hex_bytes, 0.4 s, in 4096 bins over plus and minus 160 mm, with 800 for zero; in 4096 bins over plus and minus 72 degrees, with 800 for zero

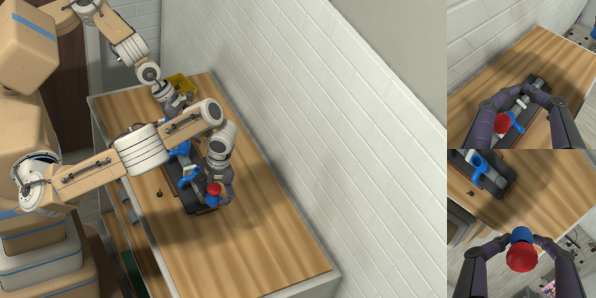R 96 1284 986, 0 100 0, 89 0 -46, 31, tips 0 -24 145, 0 24 146. L 46 1290 1215, 62 74 -25, -37 0 -93, 2, tips 0 9 145, 0 -9 146. Base. Camera 1512, 7 74 67, 100 -10 0

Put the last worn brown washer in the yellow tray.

800800800800800800DFB8008008008008008006654A968789380675CFFF800800800800800800800800800
